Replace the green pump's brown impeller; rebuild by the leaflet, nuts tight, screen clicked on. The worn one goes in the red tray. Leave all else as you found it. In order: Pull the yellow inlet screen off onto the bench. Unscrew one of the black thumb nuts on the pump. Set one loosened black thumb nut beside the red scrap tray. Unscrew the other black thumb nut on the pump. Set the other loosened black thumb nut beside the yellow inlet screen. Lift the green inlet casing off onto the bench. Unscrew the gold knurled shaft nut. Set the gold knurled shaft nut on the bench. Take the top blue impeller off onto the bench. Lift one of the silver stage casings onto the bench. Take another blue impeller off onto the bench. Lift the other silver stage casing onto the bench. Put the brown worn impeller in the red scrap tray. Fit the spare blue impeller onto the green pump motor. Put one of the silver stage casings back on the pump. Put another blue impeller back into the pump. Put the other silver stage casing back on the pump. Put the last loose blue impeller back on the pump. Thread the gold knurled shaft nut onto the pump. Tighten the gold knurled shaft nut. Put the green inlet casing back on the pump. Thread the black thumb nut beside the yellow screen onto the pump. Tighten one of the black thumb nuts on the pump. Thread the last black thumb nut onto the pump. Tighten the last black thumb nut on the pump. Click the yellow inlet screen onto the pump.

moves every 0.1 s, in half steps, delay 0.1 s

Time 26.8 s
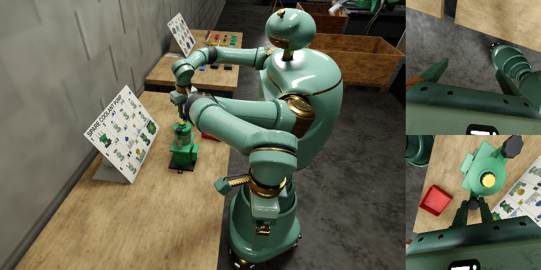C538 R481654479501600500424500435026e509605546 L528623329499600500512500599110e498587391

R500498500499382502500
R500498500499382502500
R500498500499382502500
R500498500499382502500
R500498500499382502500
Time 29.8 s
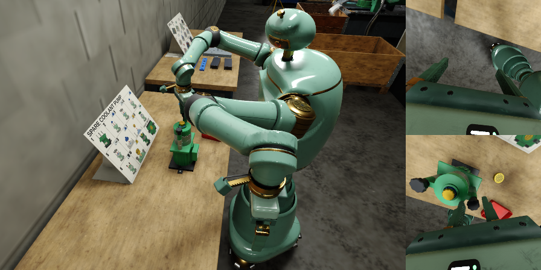C538 R481653479500600500465500594039e511585544 L528623328499600500512500599110e498587391

R500500500500612500500
R502500501500618500500
R502498501500618500500
R502498501499618502500
R500500500499618502500
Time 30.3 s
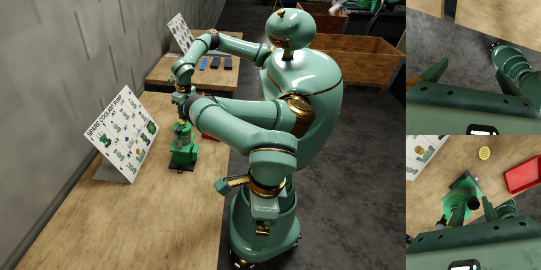C538 R481653480500600500565500576039e511588545 L527623328499600500512500599110e498587391

R501500498498618499500
R500498500498618499500
R502498501500618500500e497520503
R502500501500618500500
R502500501500618500500
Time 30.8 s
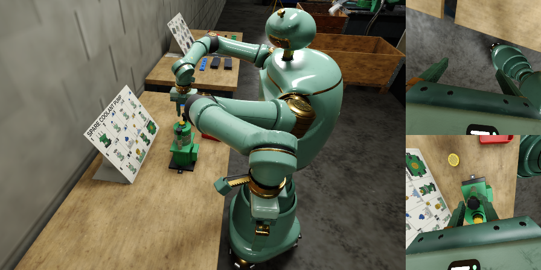C538 R481653479500600500597500474039e510592546 L528623329499600500512500599110e498587391

R502500501500618500500
R502500501500618500500
R500500500500618500500
R500500500500618500500
R501500498500618500500e497530501
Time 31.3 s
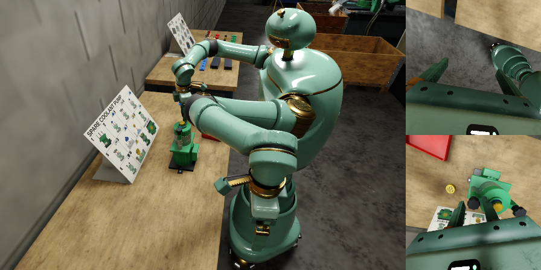C538 R481653480500600500518500402039e509597546 L528623329499600500512500599110e498587391

R502498501500618500500
R502500501500618500500
R502500501500616500500
R503500499500616500500
R501500498500618500500
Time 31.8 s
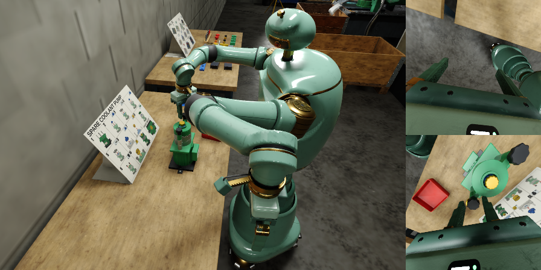C538 R481653480500600499420500440039e509604546 L528623328499600500512500599110e498587391

R500500500500618500500
R502500501500618500500
R502500501500618500500e501532494
R500498500500618500500
R500500500500614500500
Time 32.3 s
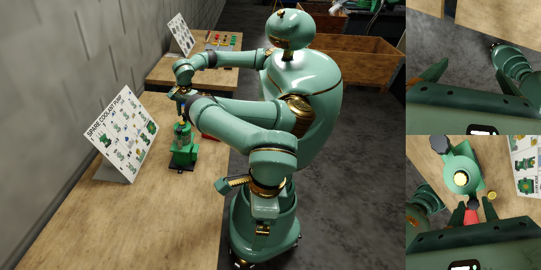C538 R481653479500600500412500547039e509612545 L528623328499600500512500599110e498587391

R502500501500592500500
R502500501500566500461e503536488
R502498501500536500500
hold
R500500500
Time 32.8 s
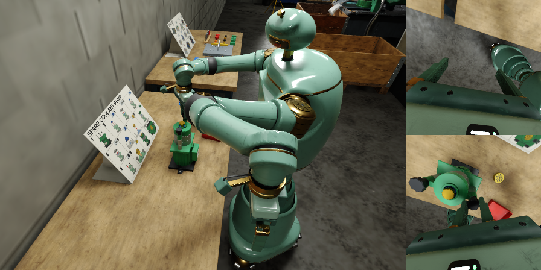C538 R481653479500600500458500591026e509619543 L528623328499600500512500599110e498587391

R500500500500492500500
R500500500500460500500
R500500500500424500500
R500500500500400500500
R500500500500388500500
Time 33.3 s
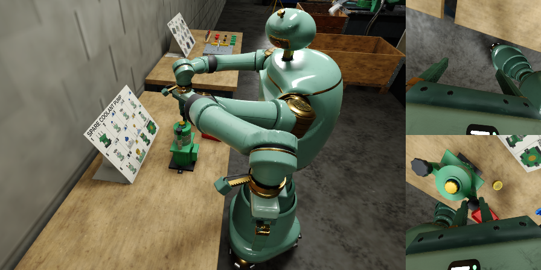C538 R481653479500600500426500567026e509617544 L528623329499600500512500599110e498587391

R500498500500382500500
R500498500500382500500
R500498500502382501500
R500498500502382501500
R500498500500382500500
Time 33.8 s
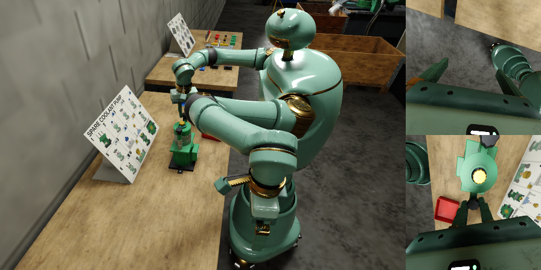C538 R481653479500600500407500463026e509608546 L528623329499600500512500599110e498587391

R500498500502382501500
R500498500502382501500
R500498500500382500500
R500498500499382502500
R500498500501382503500
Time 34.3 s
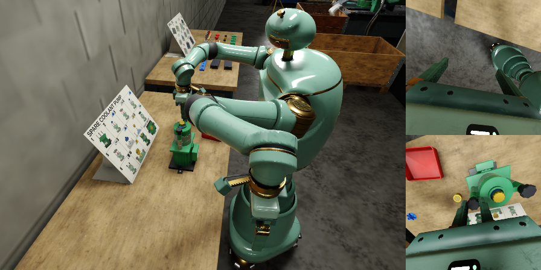C538 R481653479501600500493500400026e509600546 L528623329499600500512500599110e498587391

R500498500502382501500
R500498500500382500500
R500498500499382502500
R500498500499382502500e502488501
R500498500500382500500
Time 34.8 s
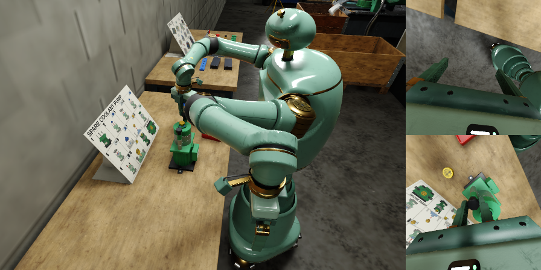C538 R481653479500600500587500450026e510594546 L528623328499600500512500599110e498587391

R500498500499382502500
R500498500499382502500
R500498500500382500500
R500498500499382502500
R500498500499382502500
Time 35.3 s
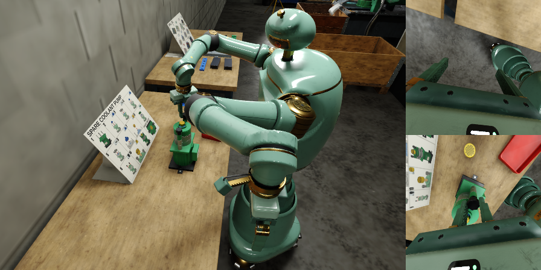C538 R481653479501600500583500556026e510590545 L528623329499600500512500599110e498587391

R500498500499382502500
R500498500499382502500
R500498500499382502500
R500498500499386502500
R500498500499406502500
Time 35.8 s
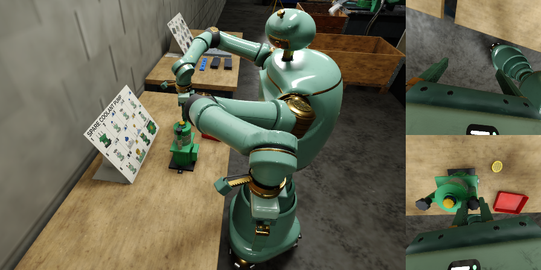C538 R481653479500600500486500599026e511586544 L528623328499600500512500599110e498587391

R500498500499432502500
R500498500500464500500
hold
hold
hold
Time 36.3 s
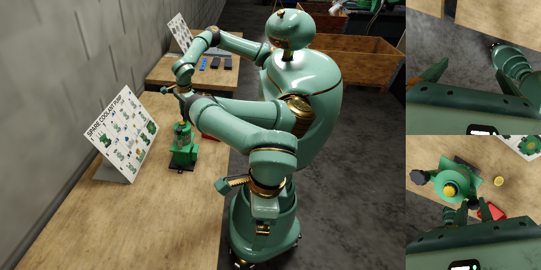C538 R481653480501600500446500584026e511584544 L528623328499600500512500599110e498587391

R500498500499500502500
R500498500499500502513
hold
R500498500
hold
R500500500500506500500
R502500501500538500500
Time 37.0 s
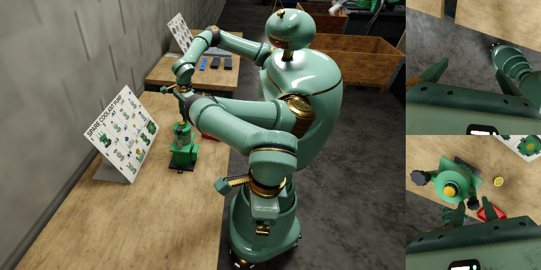C538 R481653479500600500446500584039e511584544 L528623328499600500512500599110e498587391

R502500501500576500500
R502498501500600500500e497514503
R502498501498612499500
R500500500498618499500
R500500500500618500500
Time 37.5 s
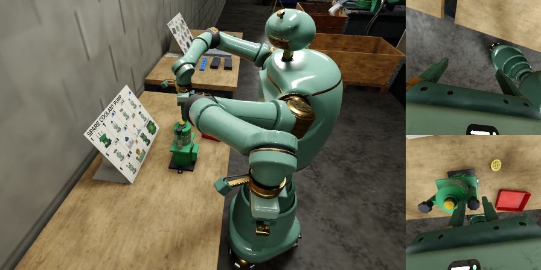C538 R481653480500600500515500599039e511587545 L528623328499600500512500599110e498587391

R503500499500618500500
R503498499500618500500
R502500501500618500500
R502500501500618500500e498520506
R500500500499618502500
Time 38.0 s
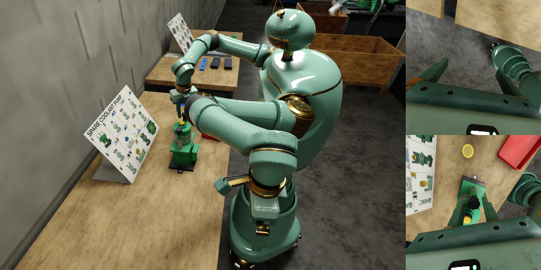C538 R481653479500600500596500529039e510590545 L528623328499600500512500599110e498587391

R500500500499618502500
R502500501500618500500
R502498501500618500500
R500498500500618500500
R500500500500618500500
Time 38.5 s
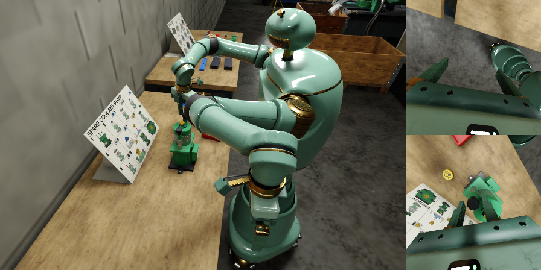C538 R481653479500600500568500427039e510594546 L527623328499600500512500599110e498587391

R502500501500618500500e497526501
R502500501499618502500
R502500501500618500500
R502500501500618500500
R500500500500618500500
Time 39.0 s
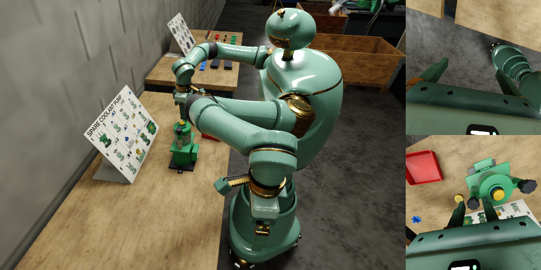C538 R481653480500600500463500407039e509601546 L528623329499600500512500599110e498587391

R500500500500618500500e498532499
R502500501500618500500
R503500499500618500500
R501498498500616500500
R502500501500616500500
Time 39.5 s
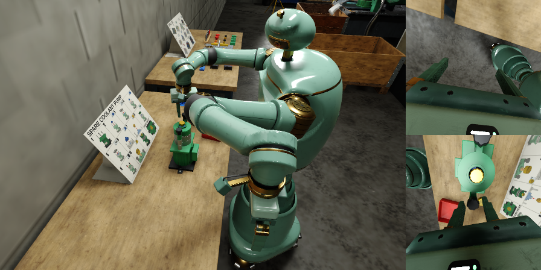C538 R481653479500600500400500493039e509608546 L527623329499600500512500599110e498587391

R502500501500618500500
R502500501500614500500
R500500500500592500500e502528490
R500500500500566500461e504538486
R502500501500536500500
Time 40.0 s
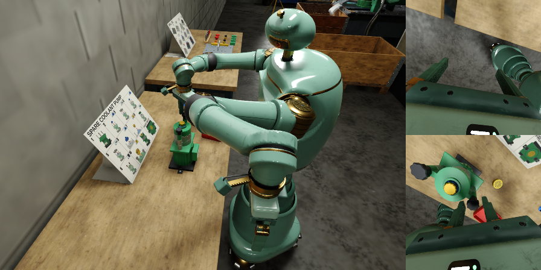C538 R481653479500600500443500582039e509616544 L527623328499600500512500599110e498587391

R502500501500512500500
hold
R502500501500492500500
R502500501500460500500
R502500501500424500500
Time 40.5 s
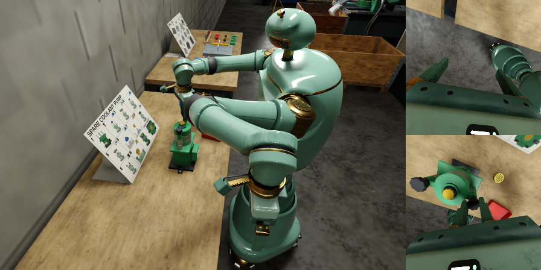C538 R481653479500600500456500590026e509619543 L528623328499600500512500599110e498587391

R502500501500400500500
R502500501500386500500
R500500500502382501500
R499500502502382501500
R499500502500382500500
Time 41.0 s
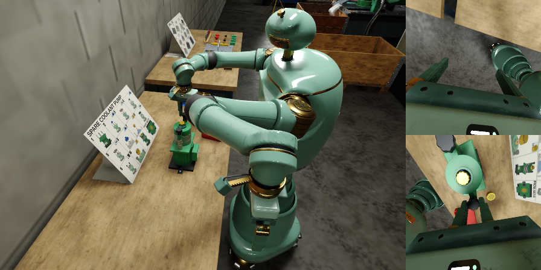C538 R481653479500600500402500519025e509612545 L528623329499600500512500599110e498587391

R499500502502382501500
R499500502502382501500
R499498502502382501500
R499498502501382503500
R499498502499382502500
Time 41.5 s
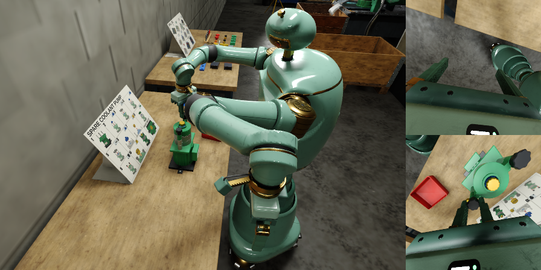C538 R481653479501600500441500420025e509603546 L528623329499600500512500599110e498587391

R500498500502382501500
R498498499501382503500
R498498499499382502500
R498498499499382502500
R498498499499382502500
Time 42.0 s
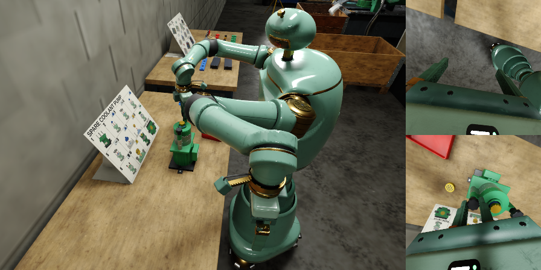C538 R481653479501600500546500411025e509596546 L528623329499600500512500599110e498587391

R498498499499382502500e501490498
R498498499499382502500
R498498499499382502500
R498498499499382502500
R500498500499382502500
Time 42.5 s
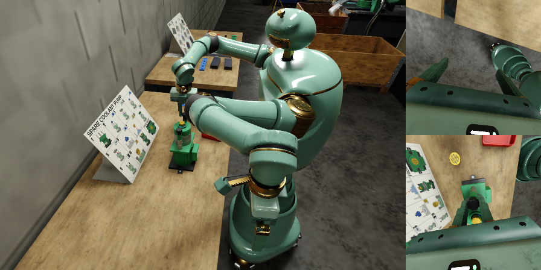C538 R481653480500600500600500503025e510591545 L528623329499600500512500599110e498587391

R500498500499380502500
R500498500500382500500
R500496500500382500500
R500494500500382500500
R500492500500382500500
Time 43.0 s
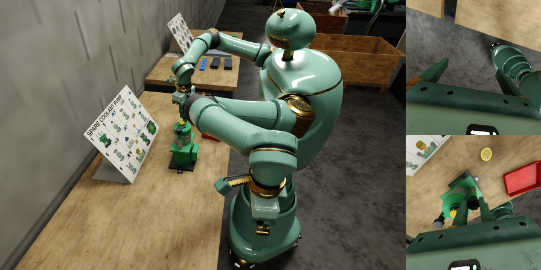C538 R481653480500600500540500592025e511587545 L528623328499600500512500599110e498587391

R500490500500386500500
R500488500500406500500
R500488500500432500500
R503498499500464500500
hold
